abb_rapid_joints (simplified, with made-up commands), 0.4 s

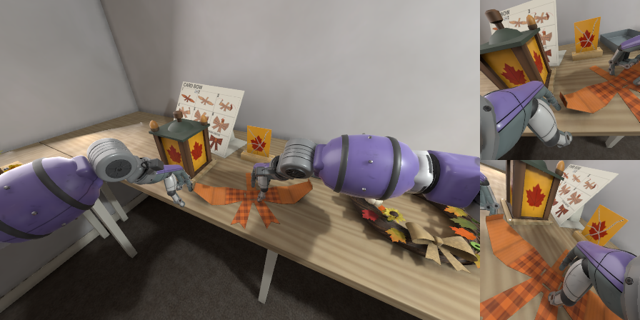R joints 122 40 -97 103 57 -53 66, 587 -55 23, -3 17 -98, 97 23 1, 32, tips 15 14 124, 15 79 125, 6 44 74, -10 40 66. L joints 88 55 -51 110 64 -67 48, 554 166 38, -11 -32 -94, -99 10 8, 32, tips 15 -14 124, 15 -79 125, 6 -44 74, -10 -40 66. Torso joints 304. Base. Camera 207 0 404, 83 0 -56, 0 -100 0
T_ROB_R: MoveAbsJ [121.5,39.7,-97.2,103.5,57.2,-53.4,65.6], v10, fine, tool0;
T_ROB_R: g_MoveTo 32.1;
T_ROB_R: Set_thumb [15.1,14.4,124.2];
T_ROB_R: Set_index [15.0,79.4,125.3];
T_ROB_R: Set_middle [6.1,43.8,74.4];
T_ROB_R: Set_ring [-10.2,40.0,65.9];
T_ROB_L: MoveAbsJ [87.7,55.3,-51.4,109.9,64.3,-67.2,48.2], v10, fine, tool0;
T_ROB_L: g_MoveTo 32.1;
T_ROB_L: Set_thumb [15.5,-14.2,124.0];
T_ROB_L: Set_index [15.4,-79.1,125.1];
T_ROB_L: Set_middle [6.1,-43.6,74.4];
T_ROB_L: Set_ring [-9.7,-40.3,66.1];
Set_torso [304.4];
Set_base [0.0,0.0,0.0];

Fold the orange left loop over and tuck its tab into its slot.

T_ROB_R: MoveAbsJ [120.3,39.6,-97.4,103.2,55.8,-52.7,66.1], v30, fine, tool0;
T_ROB_R: g_MoveTo 31.8;
T_ROB_R: Set_thumb [15.0,14.6,124.5];
T_ROB_R: Set_index [15.0,79.0,124.9];
T_ROB_R: Set_middle [6.1,43.8,74.6];
T_ROB_R: Set_ring [-10.4,40.0,66.0];
T_ROB_L: MoveAbsJ [83.3,54.7,-49.0,107.7,69.9,-59.5,47.2], v60, fine, tool0;
T_ROB_L: g_MoveTo 32.3;
T_ROB_L: Set_thumb [15.6,-14.0,123.9];
T_ROB_L: Set_index [15.1,-78.5,124.9];
T_ROB_L: Set_middle [6.1,-43.7,74.7];
T_ROB_L: Set_ring [-9.7,-39.5,66.1];
Set_base [0.1,0.1,0.0];
